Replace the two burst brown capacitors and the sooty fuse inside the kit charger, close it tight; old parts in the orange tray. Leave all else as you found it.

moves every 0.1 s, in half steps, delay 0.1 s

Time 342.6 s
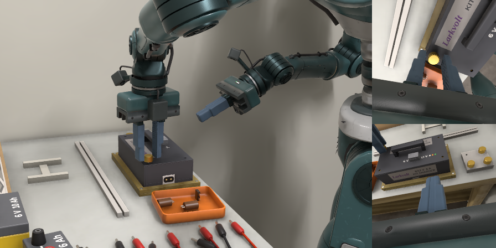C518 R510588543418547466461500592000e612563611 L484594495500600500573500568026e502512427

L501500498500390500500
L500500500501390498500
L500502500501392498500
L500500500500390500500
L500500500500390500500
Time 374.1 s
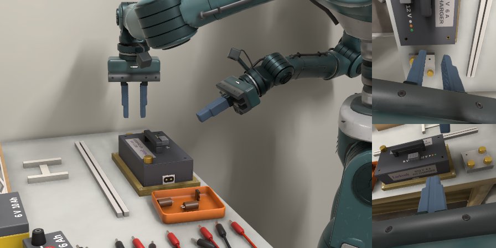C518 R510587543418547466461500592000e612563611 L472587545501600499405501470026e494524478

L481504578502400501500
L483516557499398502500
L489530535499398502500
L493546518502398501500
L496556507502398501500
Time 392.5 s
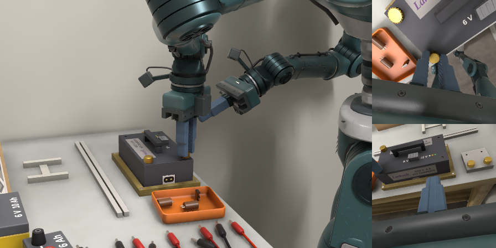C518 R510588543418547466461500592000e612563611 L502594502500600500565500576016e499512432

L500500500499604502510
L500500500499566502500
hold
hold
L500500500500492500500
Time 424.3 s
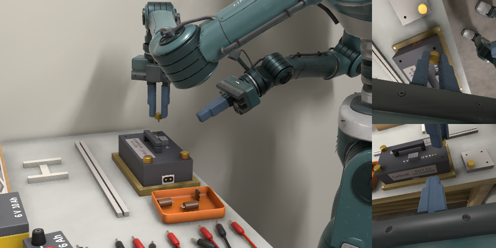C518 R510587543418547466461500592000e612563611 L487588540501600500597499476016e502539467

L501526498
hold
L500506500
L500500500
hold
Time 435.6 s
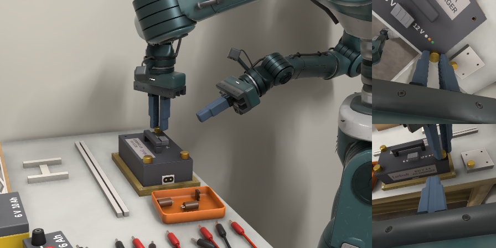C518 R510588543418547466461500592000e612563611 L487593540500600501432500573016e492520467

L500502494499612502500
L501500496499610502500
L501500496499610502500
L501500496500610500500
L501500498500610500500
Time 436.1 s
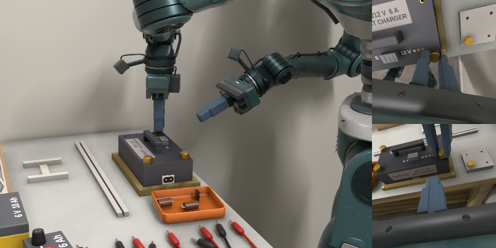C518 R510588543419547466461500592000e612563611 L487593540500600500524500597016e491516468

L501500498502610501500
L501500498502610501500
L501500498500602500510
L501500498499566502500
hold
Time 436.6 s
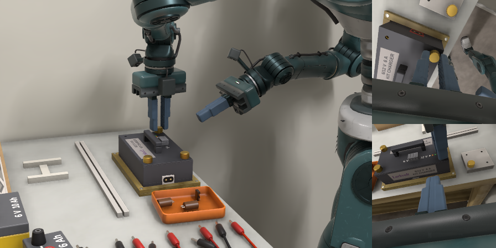C518 R510588543418547466461500592000e612563611 L487594539501600500593499537022e490513469

L499500502500504500500
L499500502500492500500
L500500500500456500500
L500500500500416500500
L500500500501394498500
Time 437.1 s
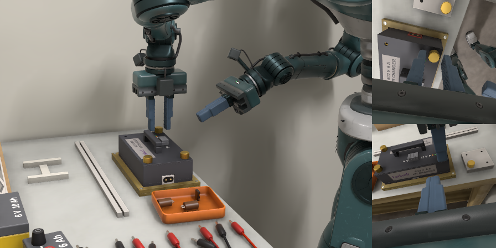C518 R510587543418547466461500592000e612563611 L487594539500600500586500552026e490514469

L500500500500390497500
L500500500498390499500
L500500500500392500500
L500500500500392500500
L500500500498390499500
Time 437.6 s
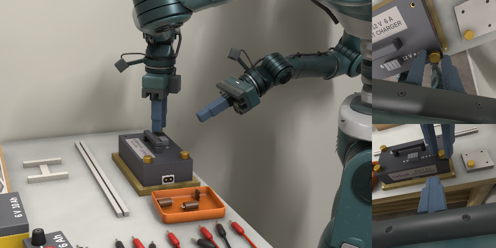C518 R510587543418547466461500592000e612563611 L487594539500600500503500600026e491518467

L500500500498390499500
L500500500500390500500e503508497
L500500500500390500500
L499500502501390498500
L500500500501390498500
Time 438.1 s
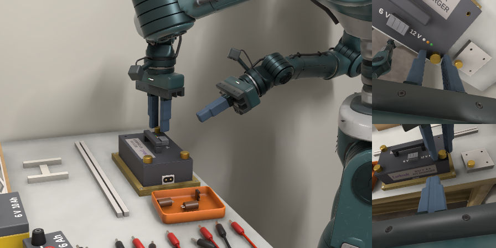C518 R510588543418547466461500592000e612563611 L487593539500600500418500557026e492521467

L500500500500392500500
L500500500498392499500
L500500500498390499500
L500500500500390500500
L500500500500392500500
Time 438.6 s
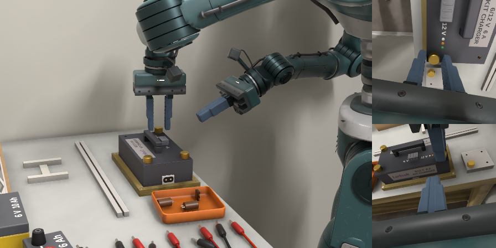C518 R510587543418547466461500592000e612563611 L487594539500600500408500462026e494526466

L500500500500392500500
L500500500500390497500
L500500500500390497500
L500500500500390500500
L502500501500390500500
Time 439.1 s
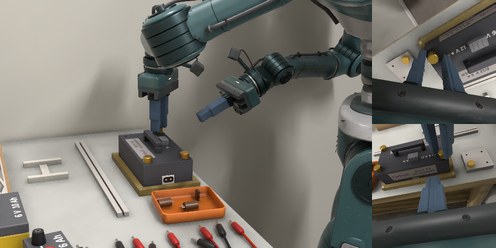C518 R510587543418547466461500592000e612563611 L487594539501600500481500402026e497531465

L500500500498390499500
L498500499498390499500
L500500500498390499500
L499500502500390500500
L500500500500390500500
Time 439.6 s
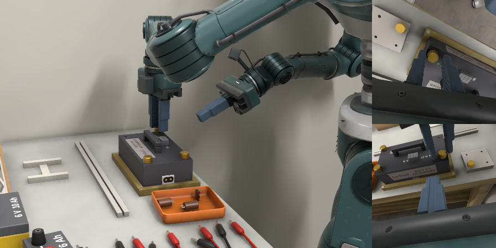C518 R510587543418547466461500592000e612563611 L487593539501600500572499431026e501538466

L500500500501392498500
L500500500501398498500
L500500500498434499500e506508502
hold
L499500502500496500500
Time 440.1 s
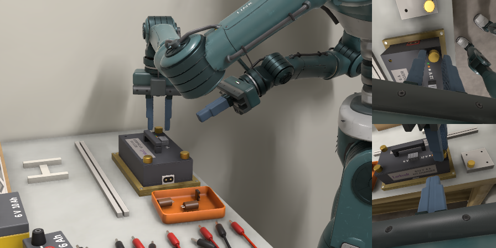C518 R510588543418547466461500592000e612563611 L487593539501600500600499503026e504541467

L500500500500500500484
hold
L500500500
hold
hold
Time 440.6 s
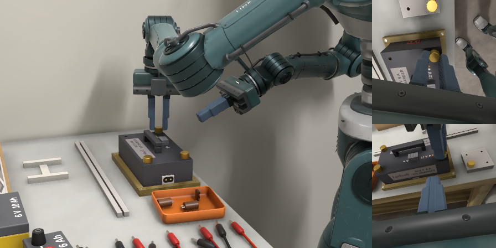C518 R510587543418547466461500592000e612563611 L487593539501600500600499503016e504541467

L500500500500500500494
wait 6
L502502501
hold
hold
L502502501502544501500
L502502501502590501500
L502502501500610500500
L502502501500612500500
L504502501502612501500
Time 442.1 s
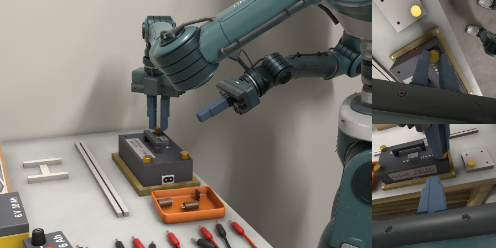C518 R510588543418547466461500592000e612563611 L487593539501600500584499446016e500537466

L504502501502612501500
L506502500502612501500
L506502500502612501500
L506502500500610500500
L507502498500612500500
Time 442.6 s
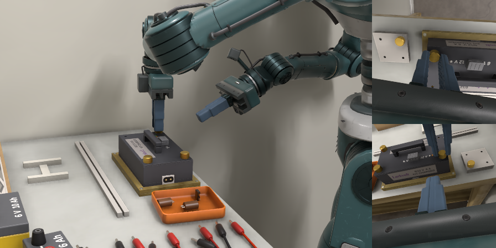C518 R510588543419547466461500592000e612563611 L486593540500600500500500400016e497531466

L505502497500612500500
L505502497500612500500
L507502495497612500500
L507502495497612500500
L505502494497612500500
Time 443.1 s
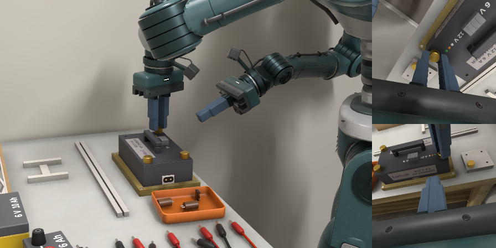C518 R510588543419547466461500592000e612563611 L486593540500600501416500446016e494526466

L505502494497610500500
L504502493499612502500
L504502493499612502500
L502502494499610502500
L502502494499610502500
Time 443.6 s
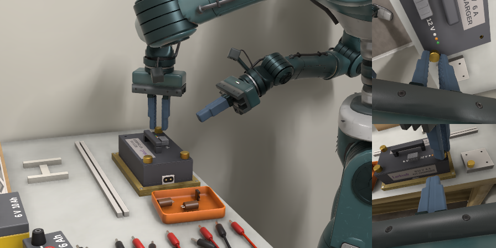C518 R510588543418547466461500592000e612563611 L487594540501600501409500542016e492521467

L502502494499610502500
L502502494497612503500
L501502496499612502500
L501502496499612502500
L501502496499610502500
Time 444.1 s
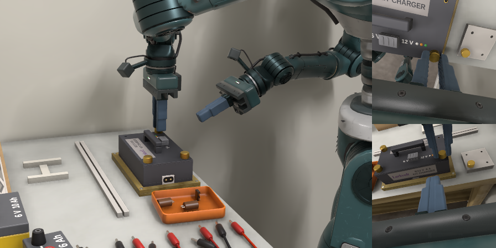C518 R510587543418547466461500592000e612563611 L487594540501600500486500599016e491517468

L500502497500610500500
L500502497500610500500
L500502497502610501500
L501502498502610501500
L501502498500602500510
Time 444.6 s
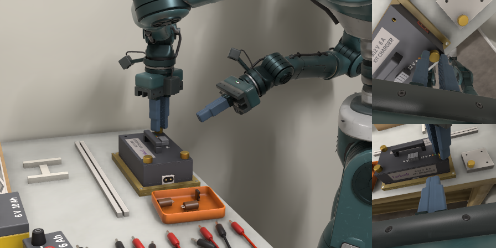C518 R510587543418547466461500592000e612563611 L487594539500600500575499566016e490514469

L503502500499566502500
hold
L499498502500504500500
L497500500500494500500
L497500500500456500500
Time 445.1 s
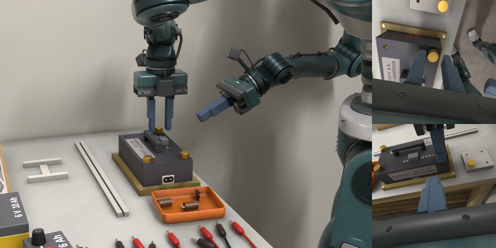C518 R510587543418547466461500592000e612563611 L487594539501600500595499532026e490513469

L500500500500414500500
L500500500500394500500
L500500500500392497500
L500500500500390497500
L500500500500390500500
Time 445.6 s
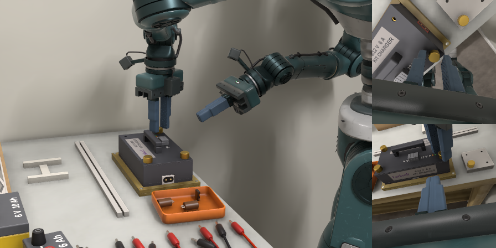C518 R510587543418547466461500592000e612563611 L487594539501600500543500590026e491516468

L500500500500390500500
L500500500498390499500
L500500500498390499500
L502500501500390500500
L500500500500390500500e504508495
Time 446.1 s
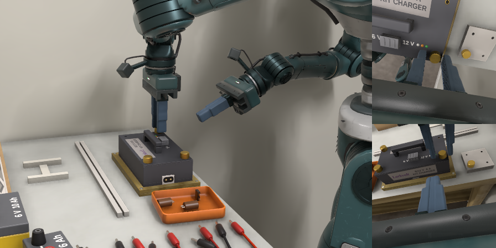C518 R510587543418547466461500592000e612563611 L487594539501600500447501585026e492520467

L500500500500392500500
L500500500501392498500
L500500500501390498500
L499498502498390499500
L500500500498390499500
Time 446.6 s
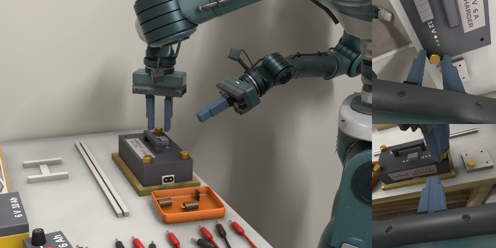C518 R510588543418547466461500592000e612563611 L487594539501600500400501503026e493524466

L500500500500390500500
L500500500500390500500
L500500500498390499500
L500502500498390499500
L500500500500392500500
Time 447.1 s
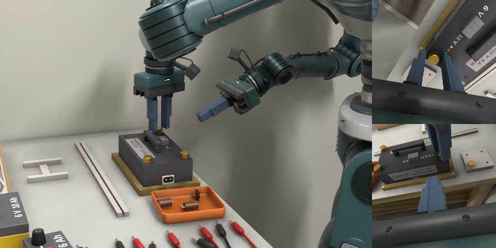C518 R510587543418547466461500592000e612563611 L487594539501600500444500417026e496529466

L500500500500390500500
L500500500501390498500
L500500500501392498500
L500500500498390499500
L500500500498390499500
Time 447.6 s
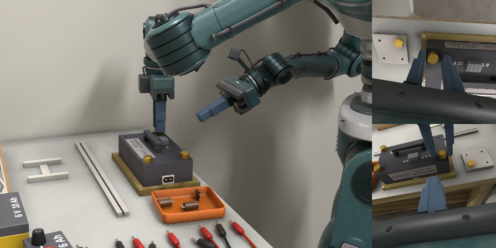C518 R510587543418547466461500592000e612563611 L487594539501600500539500408026e499535466

L500500500498392499500
L500500500500390500500
L500500500500390500500e513518503
L500500500500398500500
L500500500501434498500
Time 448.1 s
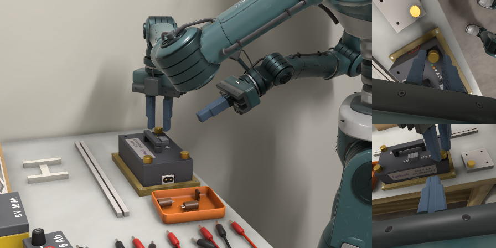C518 R510587543418547466461500592000e612563611 L487594539500600500598500483026e503540466

hold
hold
L500500500500500500484
hold
hold
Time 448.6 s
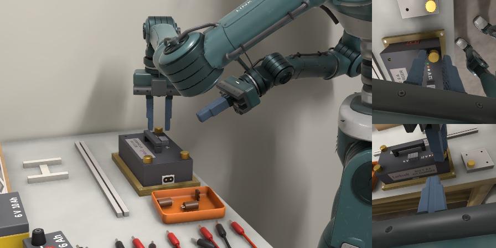C518 R510587543418547466461500592000e612563611 L487594539501600501600499502020e504541466

hold
hold
L500500500498502499494
hold
L500500500500500500500
hold
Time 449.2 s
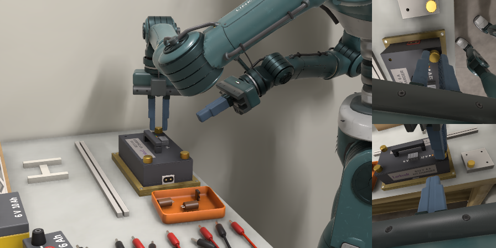C518 R510587543418547466461500592000e612563611 L487594539500600500600500502016e503541466

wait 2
L502500501500544500500
L502500501500588500500
L502500501500608500500
L503500500500610503500
L503500500500610503500
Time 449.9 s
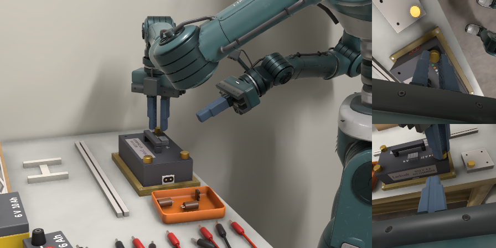C518 R510588543419547466461500592000e612563611 L487594539501600500584499445016e500536466

L503500500502612501500
L504500498500610500500
L506500500500610500500
L504500498500610500500
L505500497500610500500
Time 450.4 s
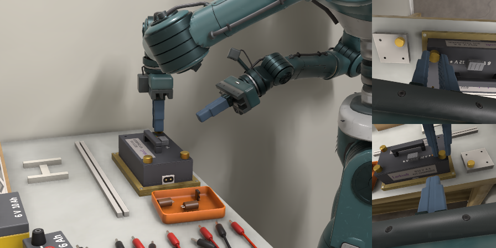C518 R510588543419547466461500592000e612563611 L486594540500600500499500400016e497530466

L505500497500610500500
L505500497500610500500
L505500497500610500500
L505500497499608502500
L504500495499610502500
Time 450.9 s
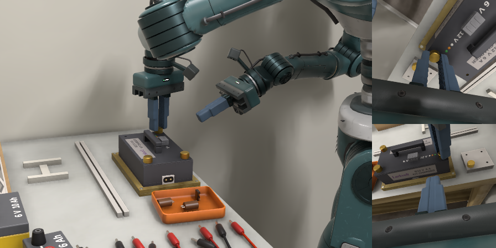C518 R510588543419547466461500592000e612563611 L486594540500600501415501447016e494525466

L504500495497610500500
L504500495497610500500
L502500494499610502500
L502500494499610502500
L502502494499610502500
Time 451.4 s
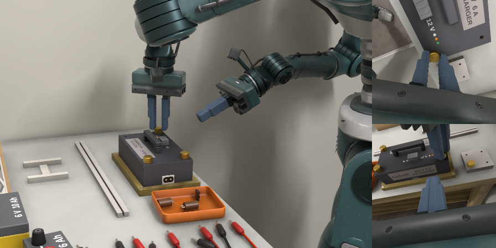C518 R510588543419547466461500592000e612563611 L487594540501600501409501543016e492521467

L502502494499608502500
L501502496500608503500
L501500496500610503500
L501500496499610502500
L501500496499610502500
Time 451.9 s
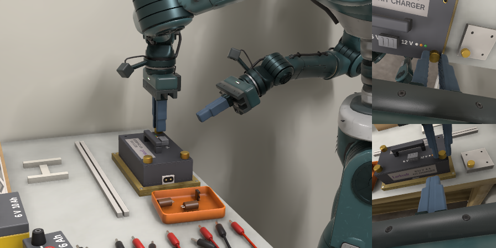C518 R510588543418547466461500592000e612563611 L487594540500600500486500599016e491517468

L501500496500610500500
L501500498500608500500
L501500498500610500500
L501500498502610501500
L501500498502602501500
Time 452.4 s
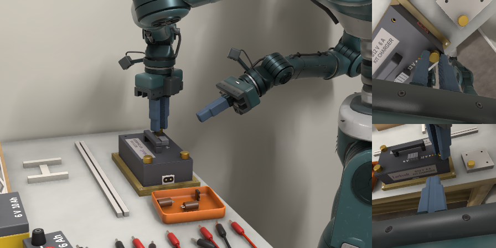C518 R510588543419547466461500592000e612563611 L487594540501600500576499565016e490514469

L501500498500566500500
hold
L503500500499504502500
hold
hold
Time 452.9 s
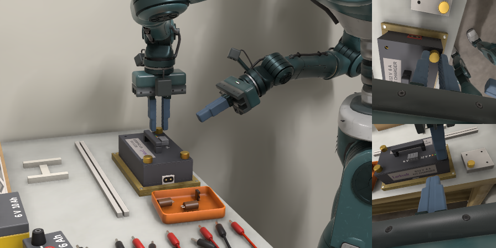C518 R510588543419547466461500592000e612563611 L487594539500600500595499531016e490513469

L503500500500500500510
hold
hold
hold
L500500500500492500500
